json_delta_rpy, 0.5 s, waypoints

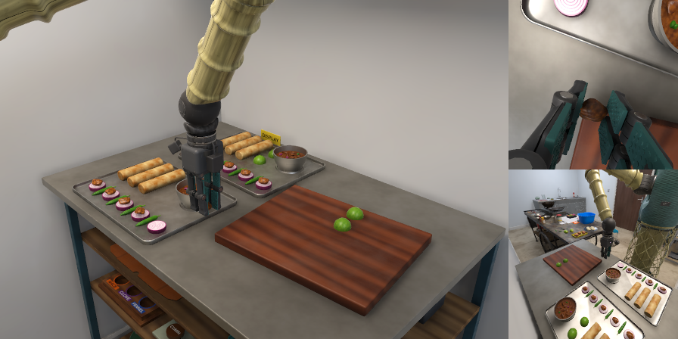R 644 -261 94, 0 -1 -100, 98 -19 0, 26. Base. Camera -115 -866 639, 76 48 -43, 53 -85 0

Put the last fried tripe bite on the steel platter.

{"arm": {"position": {"x": -35.5, "y": 106.1, "z": -17.7}, "rotation": {"roll": 0.5, "pitch": 0.1, "yaw": -3.6}, "grip": 0.21}, "base": {"forward": 0.1, "left": 0.0, "turn_left": 0.0}}
